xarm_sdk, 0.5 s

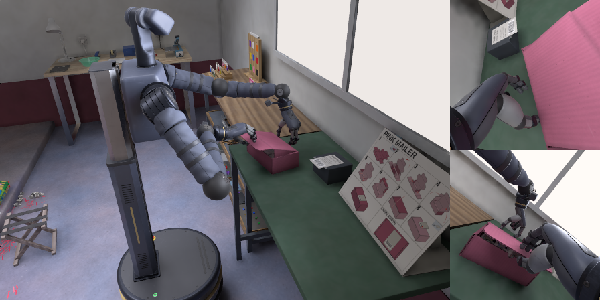R 435 -44 909, 62 10 -78, 77 13 62, 17, tips 14 29 125, 21 59 124, 4 62 126, -13 58 122, -28 58 109. L 629 18 853, -16 21 -96, -40 88 26, 62, tips 20 -8 124, 23 -85 125, 6 -85 125, -10 -40 66, -22 -39 60. Base. Camera 55 -1359 1601, 18 86 -47, 97 -23 -6
right.set_servo_cartesian([434.8, -44.3, 908.8, 141.3, 0.0, 99.3])
right.set_gripper_position(148)
right.move_thumb(14.1, 29.1, 124.5)
right.move_index(21.1, 59.4, 124.4)
right.move_middle(3.9, 62.2, 125.9)
right.move_ring(-12.9, 58.3, 122.4)
right.move_little(-27.9, 57.6, 109.2)
left.set_servo_cartesian([628.7, 17.8, 852.8, 165.0, -2.9, -154.5])
left.set_gripper_position(549)
left.move_thumb(20.4, -7.8, 124.3)
left.move_index(23.2, -84.8, 125.3)
left.move_middle(6.4, -84.8, 125.0)
left.move_ring(-10.0, -40.2, 65.8)
left.move_little(-21.6, -39.3, 59.7)
base.move(0.0, 0.0, 0.0)

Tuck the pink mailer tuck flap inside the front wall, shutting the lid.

right.set_servo_cartesian([405.3, -50.3, 914.8, 132.7, -0.1, 100.3])
right.set_gripper_position(183)
right.move_thumb(15.1, 28.1, 124.5)
right.move_index(21.1, 64.4, 125.4)
right.move_middle(3.9, 64.7, 124.8)
right.move_ring(-12.9, 64.9, 121.3)
right.move_little(-27.2, 66.6, 109.2)
left.set_servo_cartesian([631.1, 17.7, 872.0, 164.9, -2.9, -154.4])
left.set_gripper_position(538)
left.move_thumb(15.2, -9.8, 124.3)
left.move_index(23.3, -85.1, 125.3)
left.move_ring(-10.1, -41.0, 65.7)
left.move_little(-21.7, -39.5, 59.1)
base.move(-0.1, 0.0, 0.0)
